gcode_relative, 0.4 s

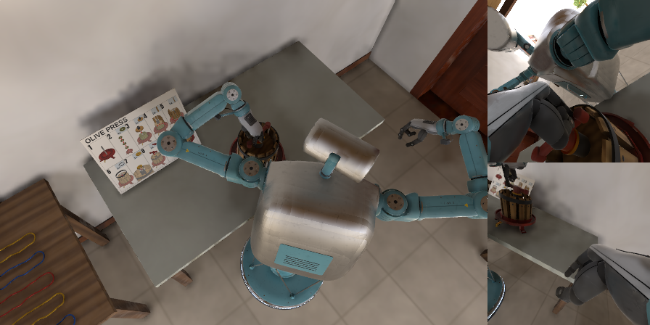R 461 -321 946, -26 23 -94, 64 77 1, 14, tips 15 26 124, 15 67 125, 6 44 74. L 283 266 975, -6 -13 -99, 46 88 -14, 0, tips 21 -44 81, 17 -51 126, 6 -43 74. Base. Camera -347 159 2107, 42 10 -90, 25 -97 1

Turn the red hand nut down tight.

T1 G91 G1 X0.0 Y0.0 Z0.0 A0.0 B0.0 C0.0 S14.2
T2 G91 G1 X8.5 Y15.8 Z0.0
T2 M100 (index) -0.7 -2.1 0.3
